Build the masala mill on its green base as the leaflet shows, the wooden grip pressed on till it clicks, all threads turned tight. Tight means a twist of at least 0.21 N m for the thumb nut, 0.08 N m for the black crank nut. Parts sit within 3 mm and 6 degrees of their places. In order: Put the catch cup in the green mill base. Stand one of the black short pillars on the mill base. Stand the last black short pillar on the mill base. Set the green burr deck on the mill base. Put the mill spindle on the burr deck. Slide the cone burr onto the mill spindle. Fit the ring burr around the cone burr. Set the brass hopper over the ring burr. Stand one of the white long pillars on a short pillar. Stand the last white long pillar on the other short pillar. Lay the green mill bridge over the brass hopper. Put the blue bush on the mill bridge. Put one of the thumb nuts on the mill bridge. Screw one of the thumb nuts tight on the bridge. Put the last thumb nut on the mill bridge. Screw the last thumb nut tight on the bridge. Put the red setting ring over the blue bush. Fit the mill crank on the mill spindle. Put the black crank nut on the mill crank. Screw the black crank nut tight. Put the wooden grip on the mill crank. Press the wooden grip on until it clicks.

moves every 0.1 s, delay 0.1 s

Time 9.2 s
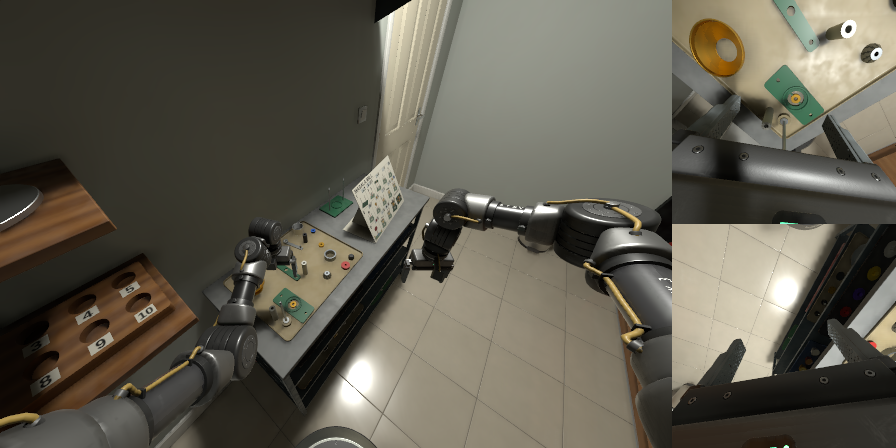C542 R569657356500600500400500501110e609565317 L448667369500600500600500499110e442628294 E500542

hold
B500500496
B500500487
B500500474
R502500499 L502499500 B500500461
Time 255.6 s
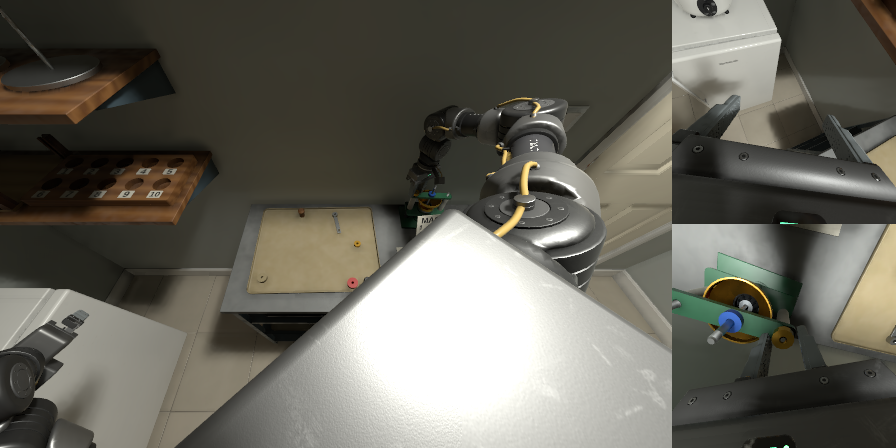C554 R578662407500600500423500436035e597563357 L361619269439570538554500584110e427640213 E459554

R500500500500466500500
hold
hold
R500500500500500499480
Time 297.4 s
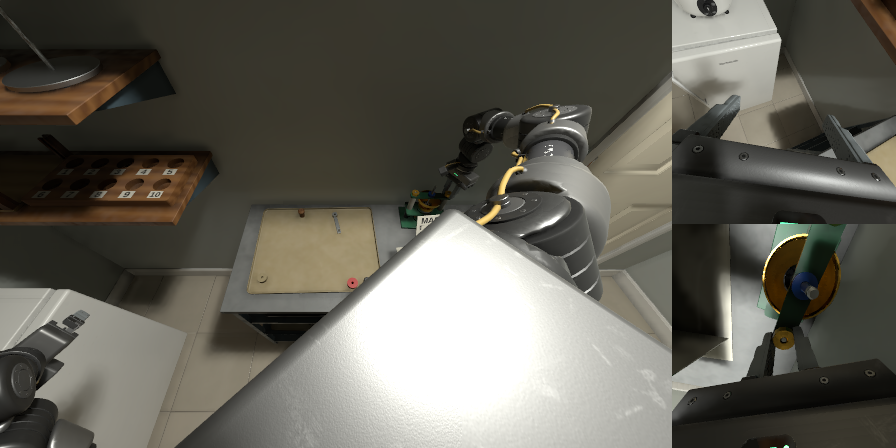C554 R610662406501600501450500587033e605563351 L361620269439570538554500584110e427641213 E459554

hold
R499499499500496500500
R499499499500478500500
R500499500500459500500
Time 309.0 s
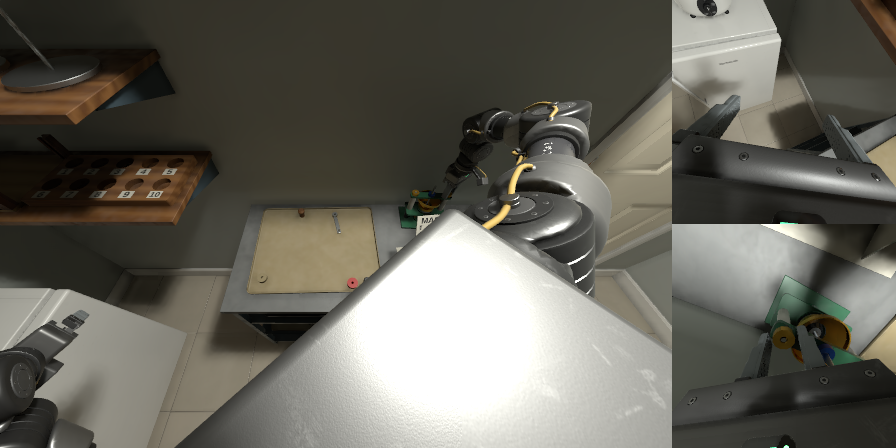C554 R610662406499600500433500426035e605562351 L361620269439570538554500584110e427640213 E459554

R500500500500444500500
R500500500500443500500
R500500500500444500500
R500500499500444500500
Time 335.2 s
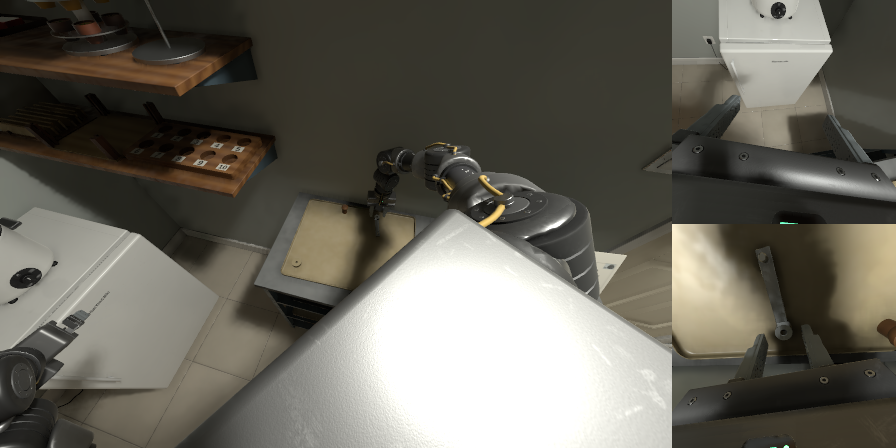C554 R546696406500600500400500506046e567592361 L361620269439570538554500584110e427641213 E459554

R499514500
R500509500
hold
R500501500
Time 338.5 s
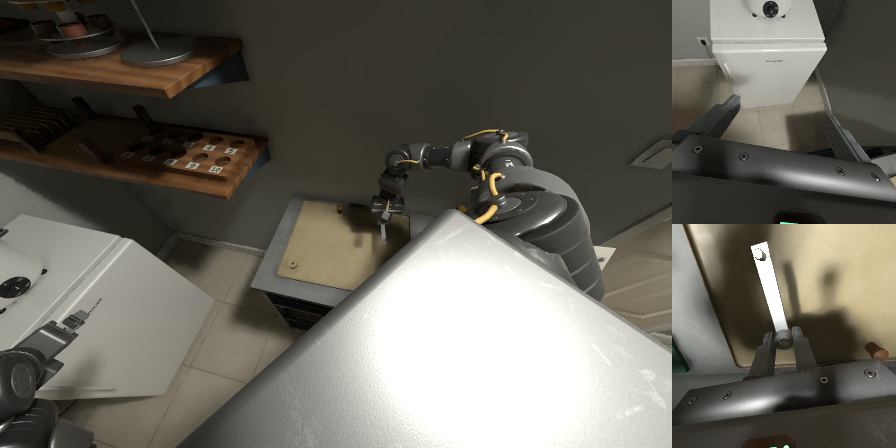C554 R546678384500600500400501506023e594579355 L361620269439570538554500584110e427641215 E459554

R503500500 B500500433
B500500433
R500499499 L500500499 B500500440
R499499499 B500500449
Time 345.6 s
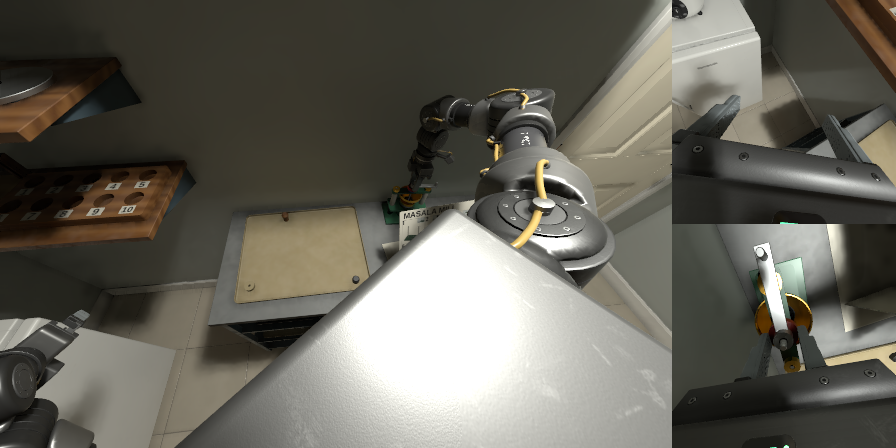C554 R576657413501600500504500400036e592560361 L361620269439570538554500584110e427641213 E459554

R497472497500499500500
R494461492500497500500
R488455483500494500500
R482456473500490500503
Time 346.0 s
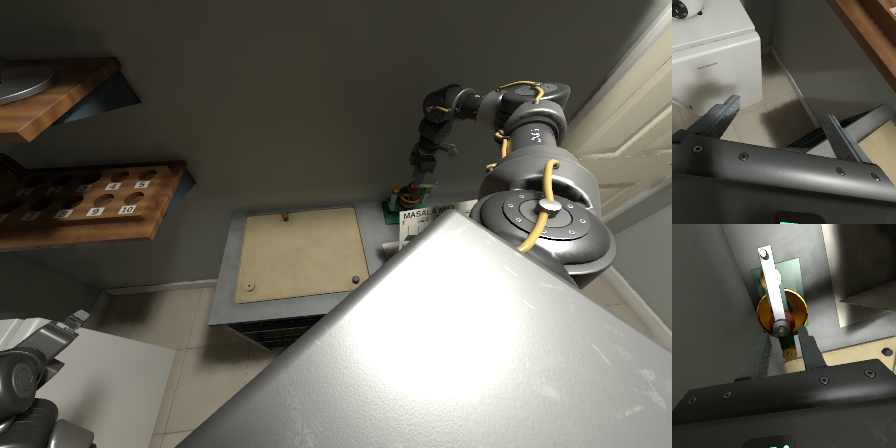C554 R575645411500600501507501400036e597555358 L360620269439570538554500584110e427641212 E459554

R475463465500486500500
R471472460500485500500
R469479458499484500500e511488492
R469483458499484500500e505484495
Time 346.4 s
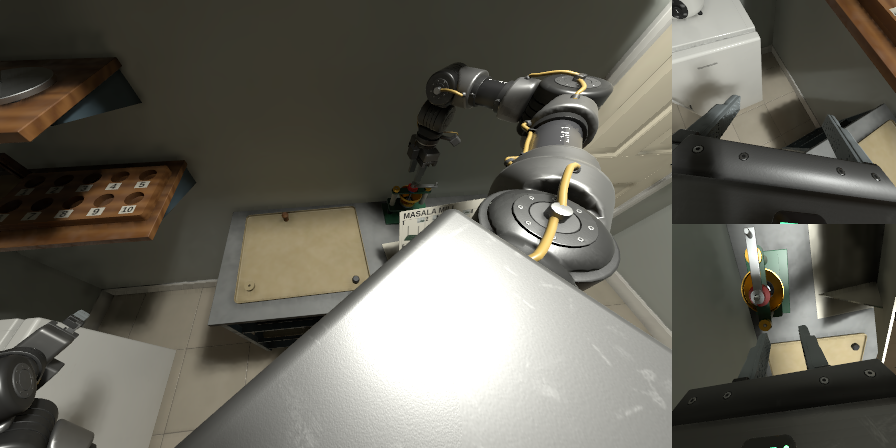C554 R565631398500600502525502403039e604550353 L360620269439569538554500584110e427641213 E459554

R468488456499483500500e502486497
R467494453499482500503e498492501
R467502452499481500500
R466508452498480500500
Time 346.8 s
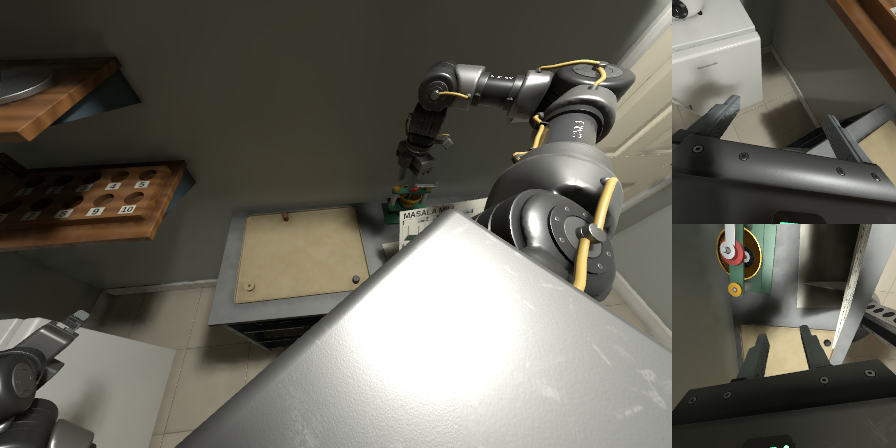C554 R552627381500600502547501412042e604546353 L361620269439570538554500584110e427640213 E459554

R467517454498480500500
R468524456499481500500
R470530458499481500500
R471533460499482501503
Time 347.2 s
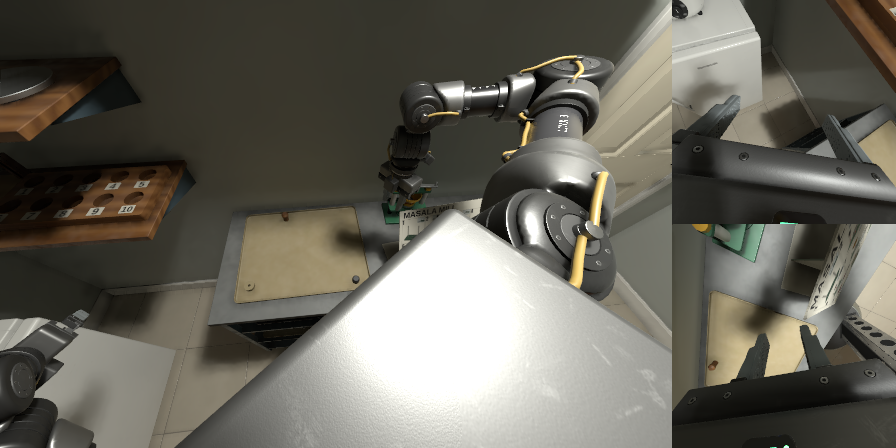C554 R540634363501600502568501427042e594547360 L361620269439570538554500584110e427640213 E459554

R472537461499482501500e459510522
R474539463499483501504
R475540465499483500500
R476542466499484500500
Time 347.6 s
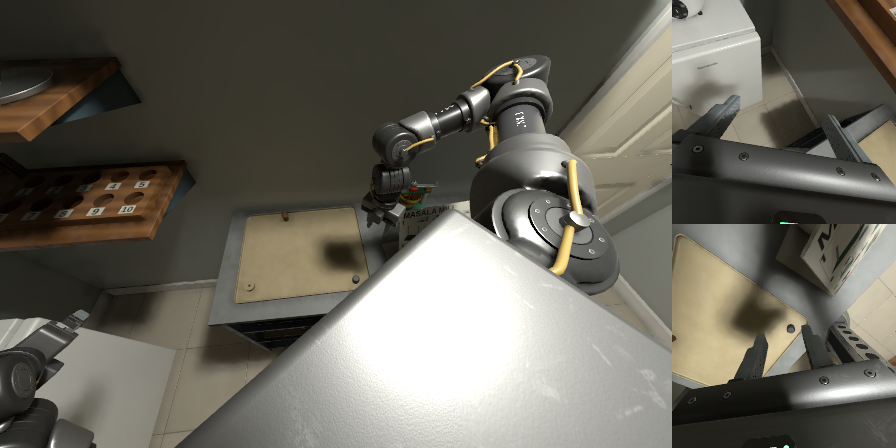C554 R529649348500600501584500445046e577553368 L361620269439569538554500584110e427641213 E459554

R478544469500485500500
R481547473500487501500
R484550478500489501500e467539500
R488553482500492501500
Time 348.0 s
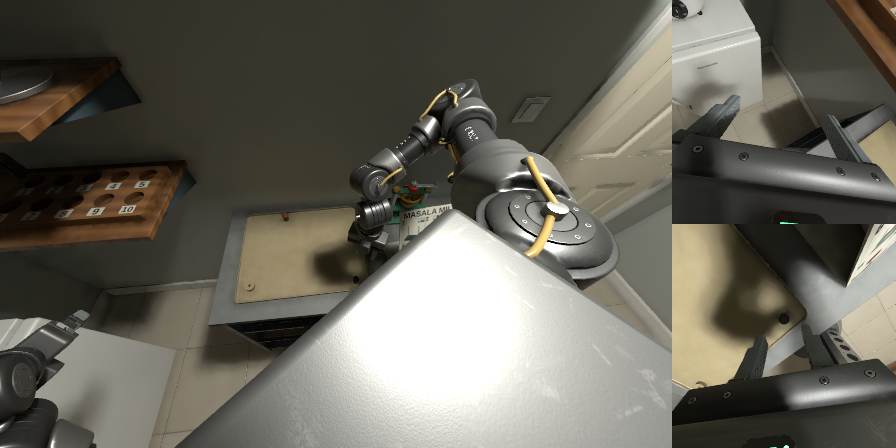C554 R521667337500600500593500463046e560568371 L361620269439570538554500584110e427641213 E459554

R492552488500495500500
R496549493500497500500
R498537498
R500526500
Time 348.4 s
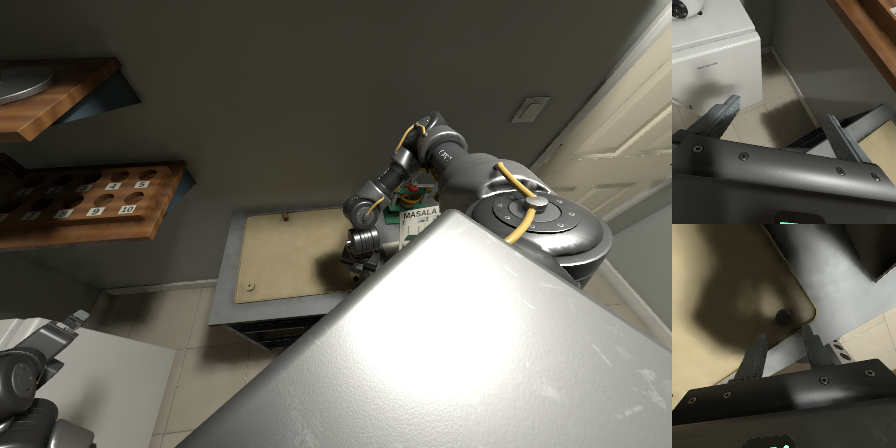C554 R518689332501600500595499470046e554582367 L361620269439570538554500584110e427641213 E459554

R499512500500500501500
hold
R500500500
hold
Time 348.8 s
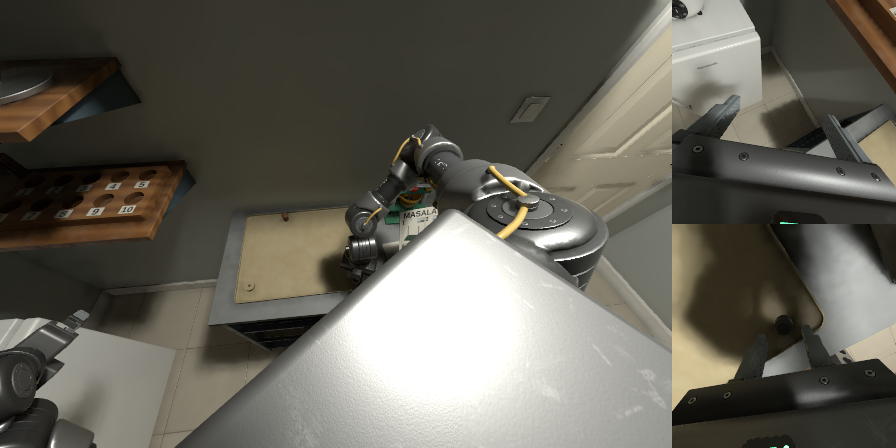C554 R518692332500600500595500470046e554584367 L361620269439570538554500584110e427641213 E459554

hold
R500504501
R500508501
R500515501e496507498
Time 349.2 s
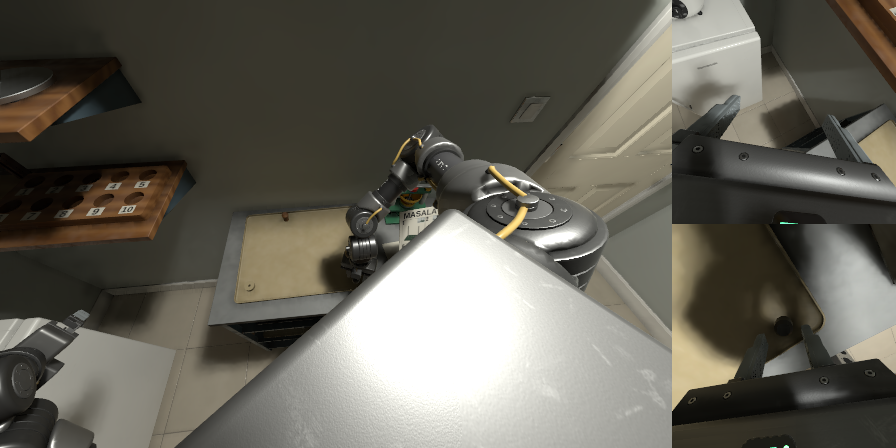C554 R518693333500600500595500470046e555585366 L361620269439570538554500584110e427641213 E459554

R500519501
R500517500
R500512500
R500507500
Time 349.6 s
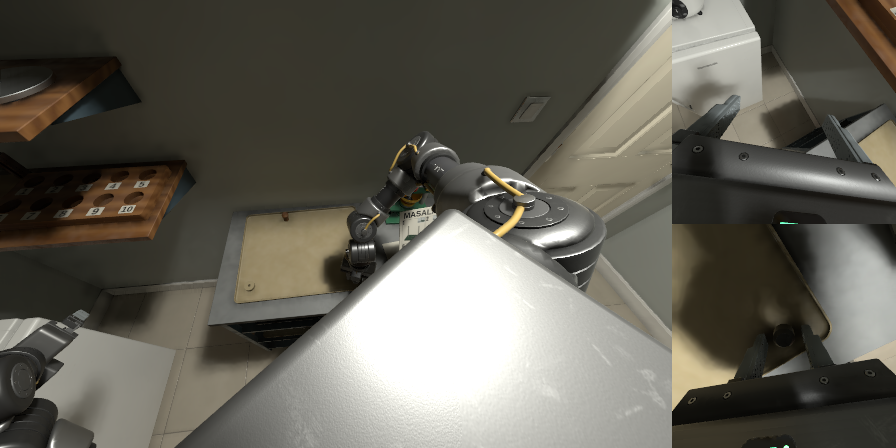C554 R518700333500600500595500470046e553588365 L361620269439570538554500584110e427640213 E459554

hold
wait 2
R499499500500500500470
hold
hold
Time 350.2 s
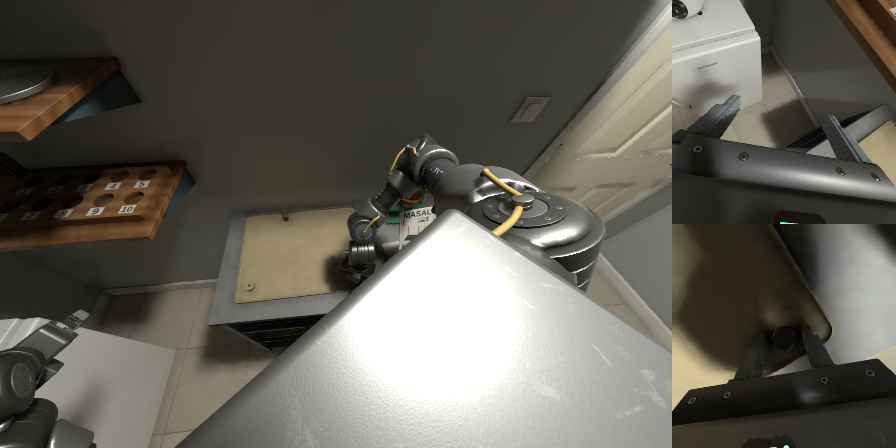C554 R518700333500600500595500470046e553588365 L361620269439570538554500584110e427640213 E459554

hold
hold
hold
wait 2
R500494500
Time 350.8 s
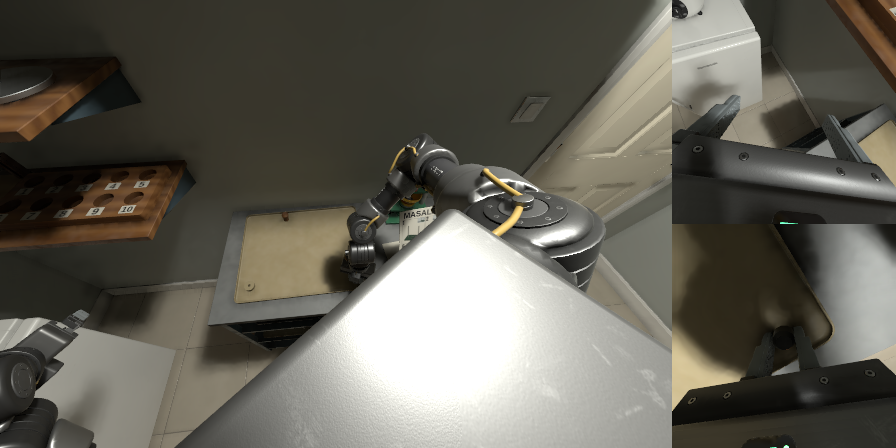C554 R518700333500600500595500470027e553588365 L361620269439570538554500584110e427640213 E459554

R500485500
R501470500
R501457501
R502447504e507464512
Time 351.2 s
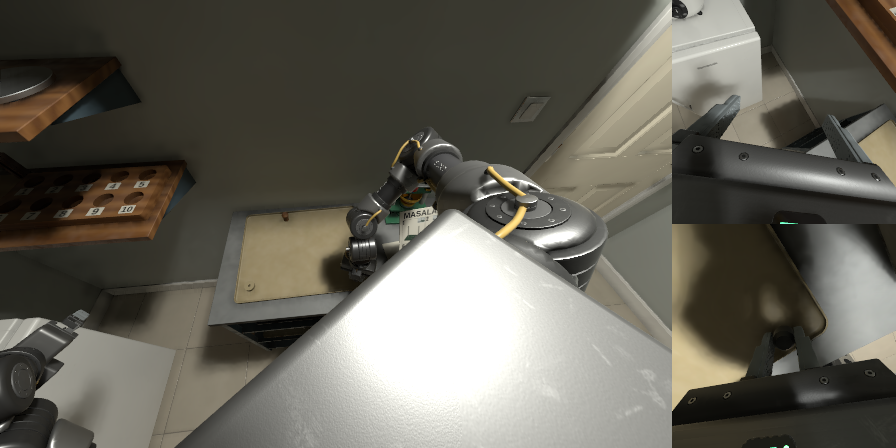C554 R518690333500600500595501470027e555582367 L361620269439570538554500584110e427640213 E459554

R503442507e507458512
R506442512500501499500
R509443517500502499500
R513448525500503499500
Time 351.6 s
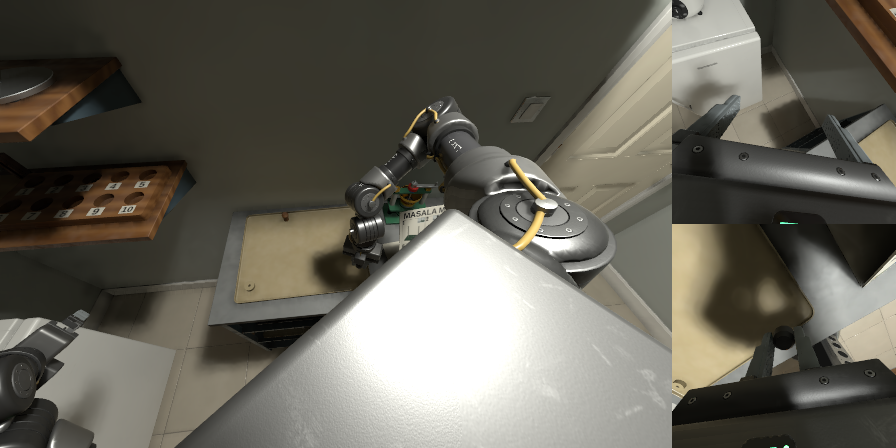C554 R520667337500600501595501469027e561566371 L361620269439570538554500584110e427641213 E459554

R517453531499504500500
R521462539499505500500
R524471545500506500500
R526483550500506499500e540483486
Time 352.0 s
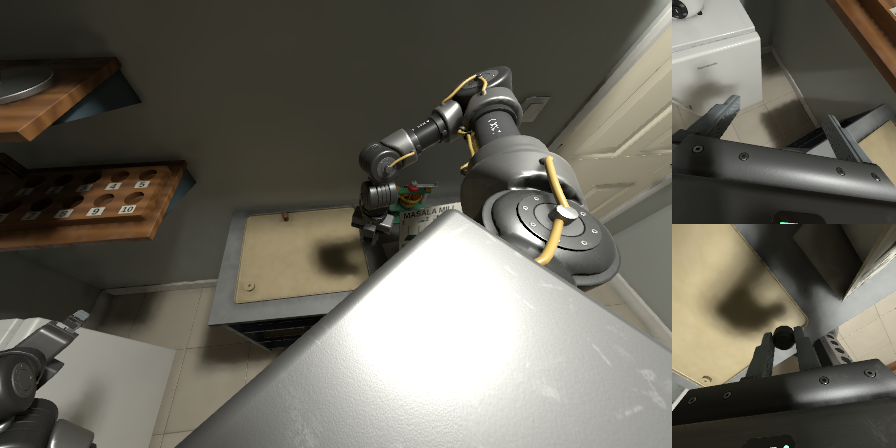C554 R527652352499600500593500463027e579553367 L360620269439569538554500584110e427641213 E459554

R526490553500506499500e533490486
R528495553500506500500e528494487
R530497552501506500500
R533497550501506500500
